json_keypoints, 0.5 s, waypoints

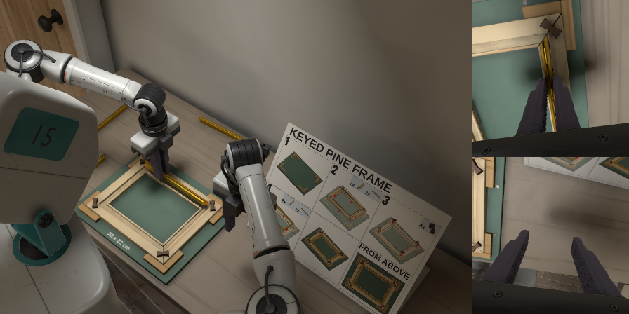R 450 -80 1019, 0 0 -100, 32 -95 0, 64. L 422 267 909, 0 0 -100, 96 29 0, 11. Base. Camera 52 -653 2071, 36 55 -75, 83 -56 -1
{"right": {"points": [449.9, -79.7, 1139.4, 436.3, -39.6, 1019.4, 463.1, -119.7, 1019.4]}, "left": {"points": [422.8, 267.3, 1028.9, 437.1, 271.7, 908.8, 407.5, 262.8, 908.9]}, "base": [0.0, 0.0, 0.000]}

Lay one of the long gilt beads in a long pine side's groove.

{"right": {"points": [450.0, -79.9, 1139.2, 436.4, -39.9, 1019.3, 463.1, -120.0, 1019.2]}, "left": {"points": [423.0, 267.2, 1015.6, 432.0, 270.0, 895.6, 412.8, 264.4, 895.7]}, "base": [-0.1, 0.1, 0.000]}
